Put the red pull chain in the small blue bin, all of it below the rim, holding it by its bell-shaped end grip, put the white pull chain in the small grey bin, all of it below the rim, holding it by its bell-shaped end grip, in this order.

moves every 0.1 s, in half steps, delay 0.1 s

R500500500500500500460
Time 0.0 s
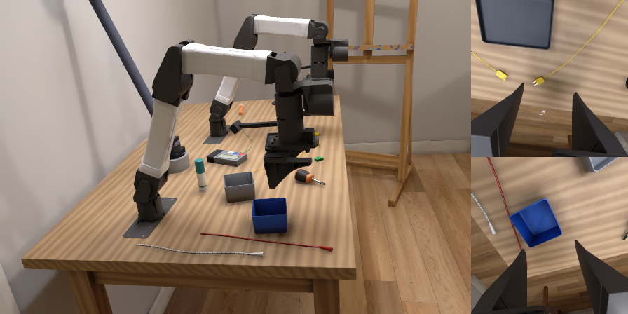C523 R511610476498600501525499597075 L549611619499600499526501597075

R505504493499502499460
R511508482499504496464
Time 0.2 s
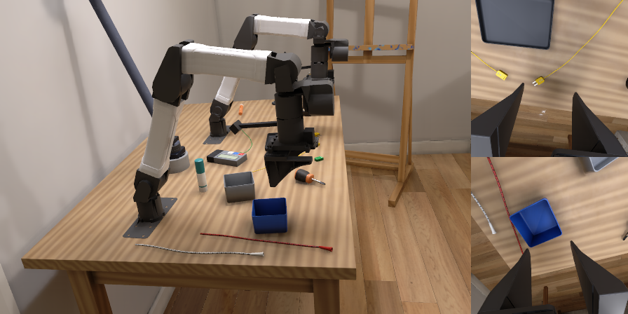C523 R511610476498600501525499597052 L549611619499600499526501597075

R525518462499510493500
R539526438496516490500
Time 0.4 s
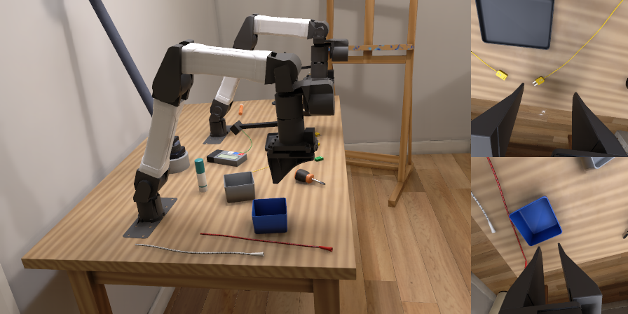C523 R512610475500600501526499597026 L549611619499600499526501597075

R555534421495518488500
R565534414494518484500
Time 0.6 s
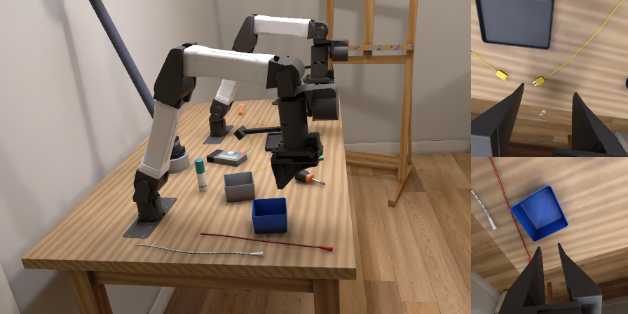C523 R515612470503600500531499595026 L549611619499600499526501597075

R567536410492518483500
R566538406492518483500
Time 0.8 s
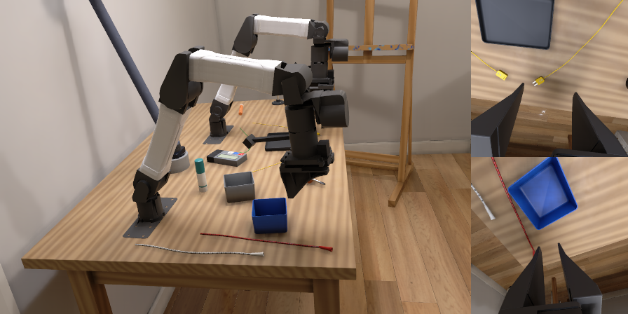C523 R519614465506600499534499594026 L549611619499600499526501597075

R560544408491516484500
R552550421491514484500
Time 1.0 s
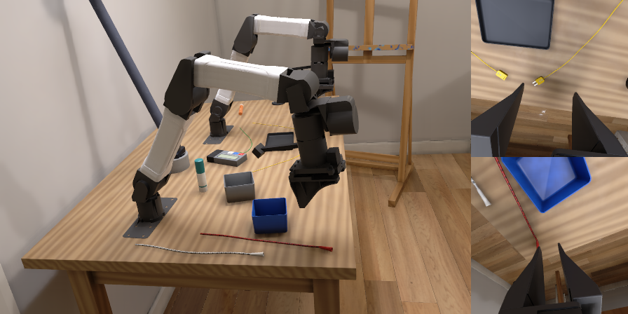C523 R526618456512599496540499592026 L549611619499600499526501597075

R537548442492510488500
R526540460495506491500
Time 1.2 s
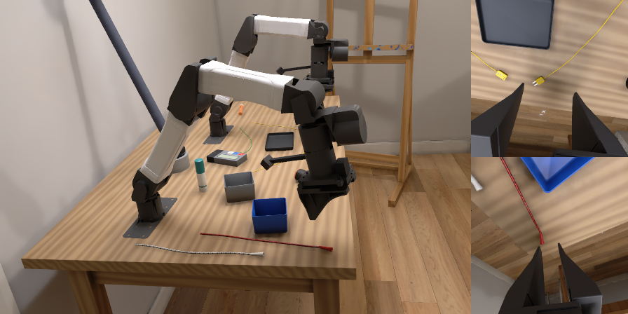C523 R530622450516598493543500590026 L549611619499600499526501597075

R514530477
hold
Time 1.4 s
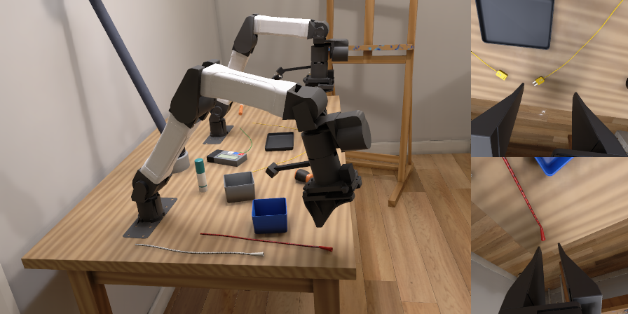C523 R533624447519598491544500590026 L549611619499600499526501597075

hold
hold
